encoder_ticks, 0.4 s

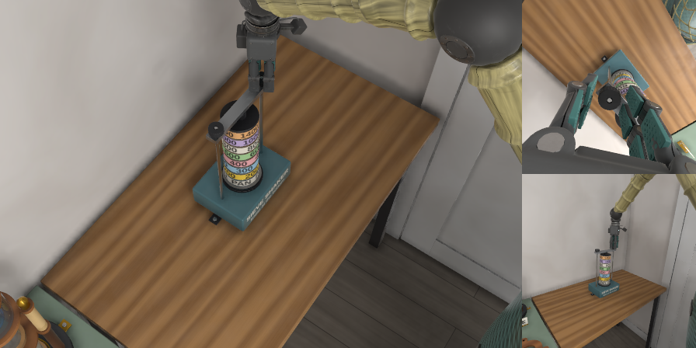R joints 148 -1 -26 98 17 -54 133, 726 -437 352, 0 -1 -100, -26 97 0, 44. Torso joints 608. Camera 444 425 1458, 16 -49 -86, -95 -32 0
3730,2036,1757,3167,2244,1437,3560,44,608

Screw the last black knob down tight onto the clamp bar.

3770,2139,1859,3167,2061,1459,3176,44,608
